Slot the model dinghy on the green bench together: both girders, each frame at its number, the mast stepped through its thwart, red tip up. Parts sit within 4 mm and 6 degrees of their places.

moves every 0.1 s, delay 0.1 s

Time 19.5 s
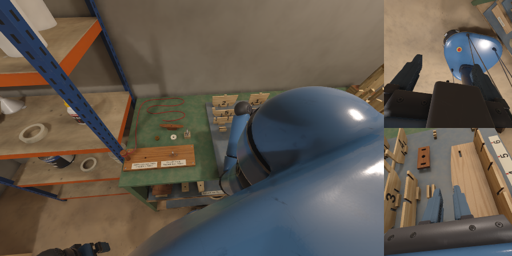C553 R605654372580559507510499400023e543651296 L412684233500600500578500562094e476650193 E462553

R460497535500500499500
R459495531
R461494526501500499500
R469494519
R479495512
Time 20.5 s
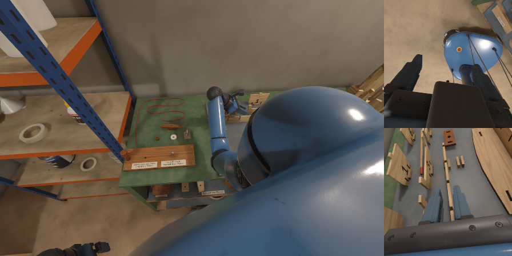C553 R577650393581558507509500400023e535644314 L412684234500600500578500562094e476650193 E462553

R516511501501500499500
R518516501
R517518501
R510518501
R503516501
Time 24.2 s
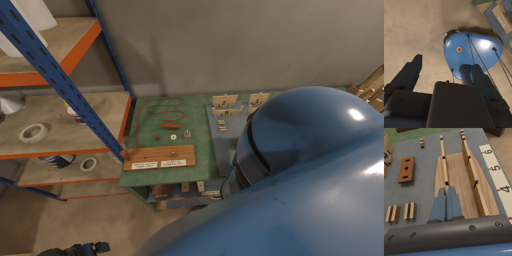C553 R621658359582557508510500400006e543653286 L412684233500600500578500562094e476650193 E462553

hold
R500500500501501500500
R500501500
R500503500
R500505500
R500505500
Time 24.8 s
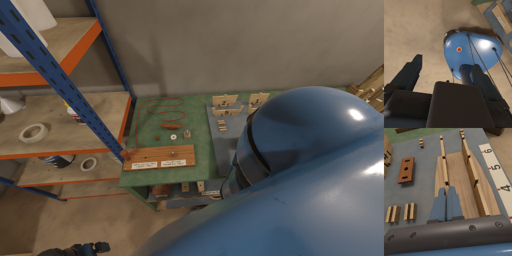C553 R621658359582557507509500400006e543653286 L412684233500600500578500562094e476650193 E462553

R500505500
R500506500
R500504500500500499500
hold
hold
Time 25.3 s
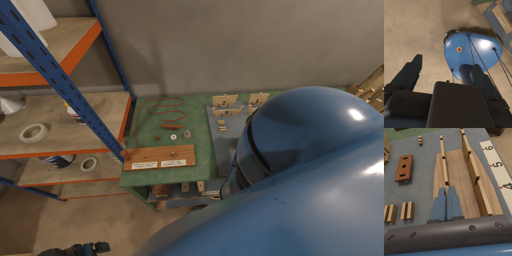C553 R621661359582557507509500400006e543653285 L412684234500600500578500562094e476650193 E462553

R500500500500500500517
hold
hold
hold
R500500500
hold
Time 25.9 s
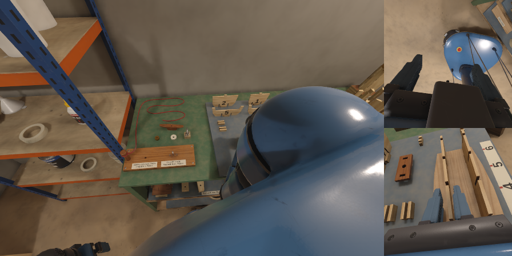C553 R621661359582557507509500400023e543653285 L412684234500600500578500562094e476650193 E462553

R500497500
R500487500
R500477503
R497476512500500501500
R494479523
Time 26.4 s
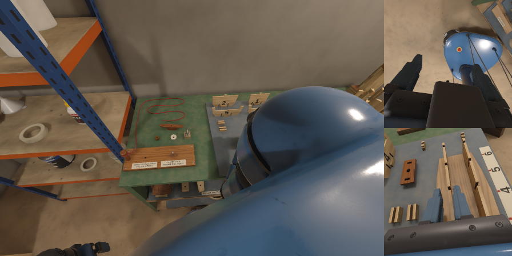C553 R621653361582557508509501400023e545652289 L412684234500600500578500562094e476650193 E462553

R489486536500500502500
R483491546499500503500
R478494550
R475495550500500502500
R472496547500500502500
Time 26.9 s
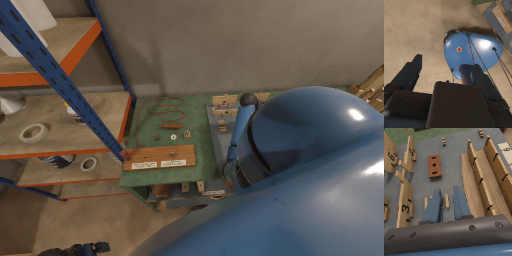C553 R612649382580560507509500400023e547648305 L412684233500600500578500562094e476650193 E462553

R470496545500500502500
R467496543
R464494541500499501500
R461494538
R459494536500500500500
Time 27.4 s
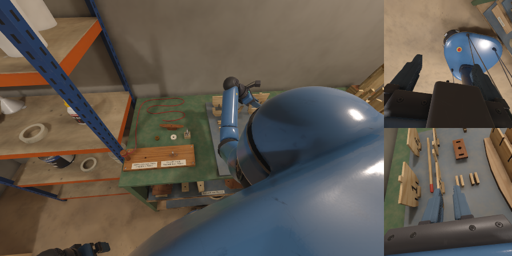C553 R594646406579561507509499400023e543638325 L412684233500600500578500562094e476650193 E462553

R457493533
R455492530500500499500
R454492528
R452493525500499499500
R452494520500499498500
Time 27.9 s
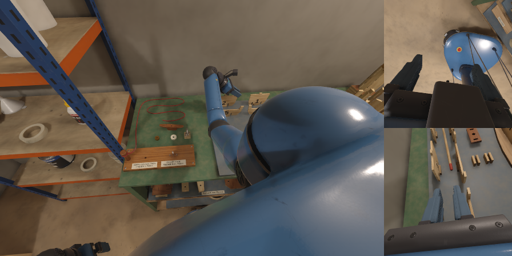C553 R569642423580560506508499400023e532625340 L412684233500600500578500562094e476650193 E462553

R455496516500499498500
R466501511
R478505506501500499500
R490505502
hold
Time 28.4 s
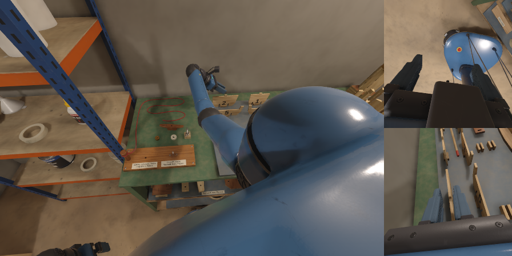C553 R550643429582557507509499400023e521614347 L412685234500600500578500562094e476650193 E462553

hold
hold
R507506500
R514512500
R518517500
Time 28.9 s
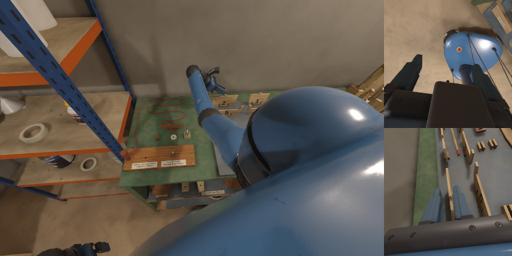C553 R552645429582557507509499400023e522614347 L412684234500600500578500562094e476650193 E462553

R517518501
R510518500
R503516500
R500510500
hold
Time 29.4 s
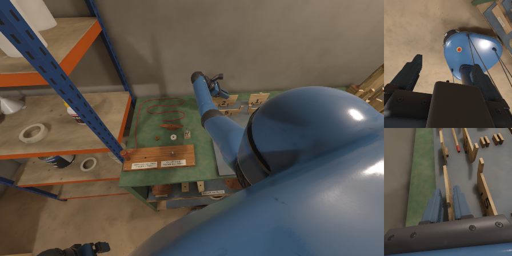C553 R557654429582557507509499400023e524616347 L411684233500600500578500562094e476650193 E462553

hold
R500499499500500500478
hold
hold
hold
hold
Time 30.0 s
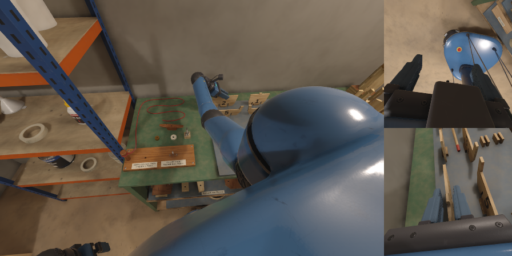C553 R557654429582557507509499400016e524616347 L412684234500600500578500562094e476650193 E462553

hold
hold
hold
R500488500
R499476500500499500500
R492472500500497500500
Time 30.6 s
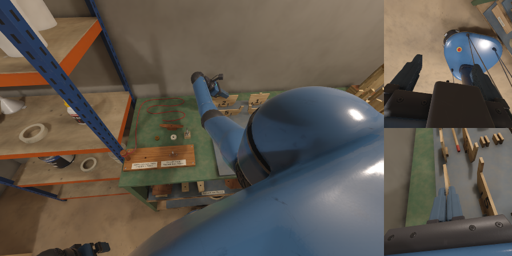C553 R557652429582557507509499400006e524616346 L412684233500600500578500562094e476650193 E462553

R483473499499495500500
R469475497499492501500
R458479494499488501500
R453484489498486500500
R452487485498485500500
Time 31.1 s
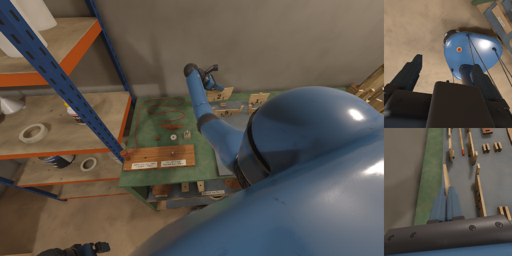C553 R545639428579559517522498403006e519620342 L412684233500600500578500562094e476650193 E462553

R452490482498485501500
R453491479498484501500
R455493476497484501500
R457494473497484500500
R458495470498483500500
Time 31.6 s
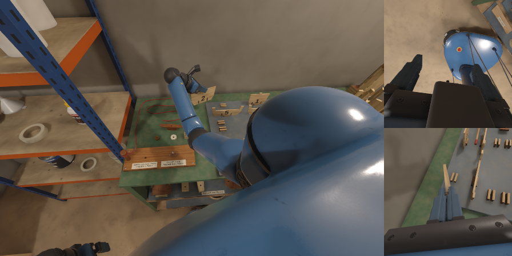C553 R519633417570561537550495414006e510629330 L412684234500600500578500562094e476650193 E462553

R460496467498483500500
R463497464498483500500
R466497462498482500500
R470498461498482499500
R473500460498483499500
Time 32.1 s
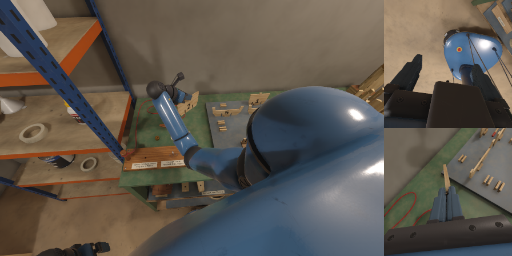C553 R498631398554563556576492436006e507639313 L412684234500600500578500562094e476650193 E462553

R476502459498483499500
R480505461498484499500
R487509469499488499500
R494511480499493500500
R498508491
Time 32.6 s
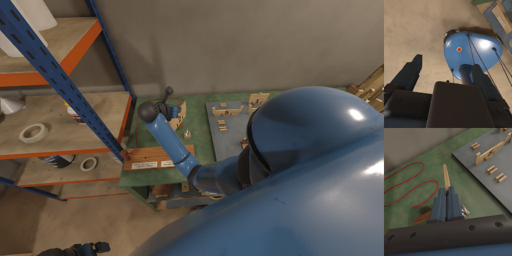C553 R486633377537563568592489461006e511647297 L412684234500600500578500562094e476650193 E462553

hold
hold
hold
R500499500 L500499500
R500494499e500495500 L500494500e500495500
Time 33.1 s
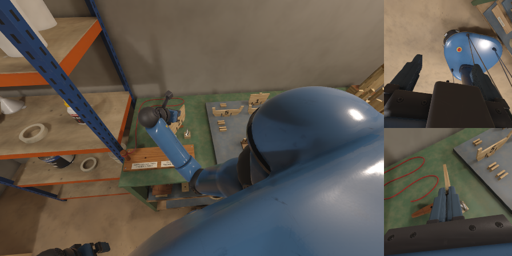C553 R485635375535564569592489463006e513648295 L412684233500600500578500562094e476650193 E462553

R500486500e500486500 L500486500e500487500
R500479500e499480501 L500479500e500480500
R501476500e499478501 L500476500e499479500
R501476500e499478501 L500476500e499479500
R500480500e500479500 L500480500e501479500
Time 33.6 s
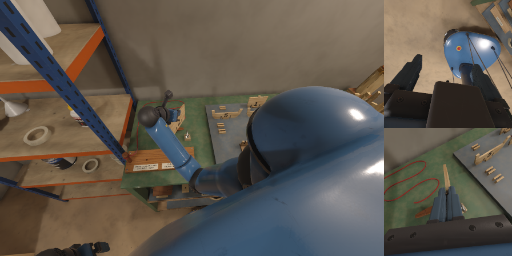C553 R485634375535564569592489463006e512647295 L412683234500600500578500562094e476650193 E462553

R500488499e502484498 L500488500e502483499
hold
hold
hold
hold
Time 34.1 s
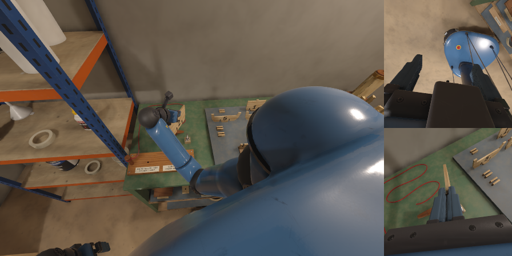C553 R485635375535564568592489463006e513648295 L411685234500600500578500562094e476650193 E462553

L500500500
R500499500 B499499500
B497496500
B495491500
B491486500
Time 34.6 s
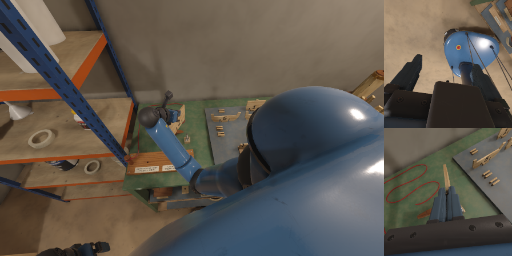C553 R486635375535564569592489463006e513648295 L412685234500600500578500562094e476650193 E462553

B488481500
B485477500
B483473499
B480469499
B478465500
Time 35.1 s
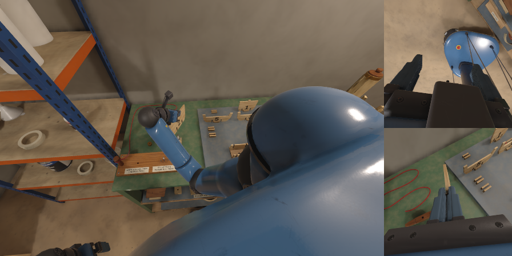C553 R485635375535564569592489463006e511648295 L412685234500600500578500562094e474650193 E462553

B476463500
B474461500
B473458499
L501499499 B472457499
B471456500
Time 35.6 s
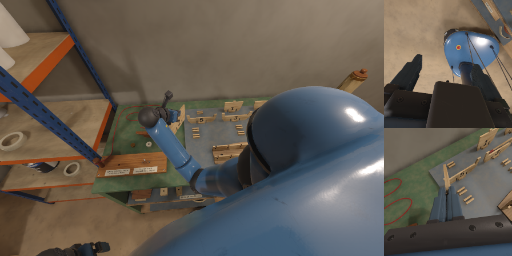C553 R485635375535564569592489463006e513648295 L412684234500600500578500562094e476650193 E462553

B471455500
B471455499
B472456499
B473458500
B474459500
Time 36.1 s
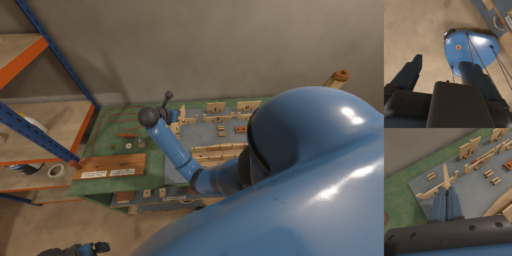C553 R485635375535564569592489463006e510648295 L411684234500600500578500562094e473650192 E462553

B475462500
B476464499
B479468499
B481471500
B484475500
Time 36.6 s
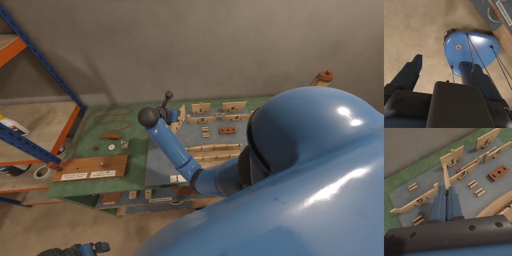C553 R485635375535564569592489463006e510648295 L411684234500600500578500562094e473650193 E462553

B486479500
B490484500
B493488500
B496493500
hold
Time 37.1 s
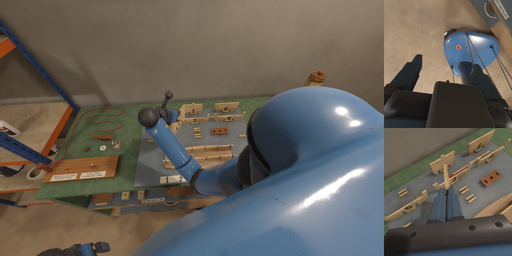C553 R485635375535564569592489463006e512648295 L411684234500600500578500562094e475650193 E462553

hold
R496507489501496500500
R495514477502491501500
R496517465504486502500
R497518458504483502500
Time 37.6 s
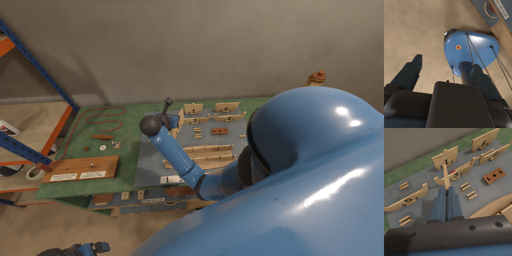C553 R484639368528563573595491472006e518650290 L412685233500600500578500562094e477650193 E462553

R500516455503482503500
R502513457503482503500
R503512461503483504500
R504512466502485504500
R504515478501491503500
